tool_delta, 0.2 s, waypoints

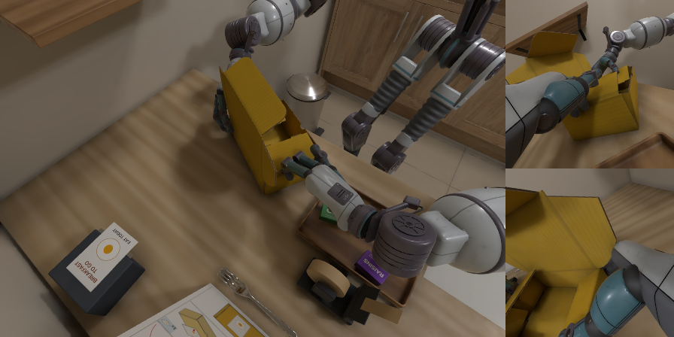R -15 542 534, 50 54 -68, -86 18 -48, 107, tips 37 -6 152, 29 121 155, 6 121 155. L 121 556 313, -32 84 44, 63 54 -56, 0, tips 83 -118 99, 33 -97 128, 7 -101 136. Base. Camera 1381, 0 84 55, 100 0 0

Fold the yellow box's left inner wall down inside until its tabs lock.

R493500503499499496485t484505501i500498501m500498500 L501508489484504499500t500500500i500500500m500500501 B500500500
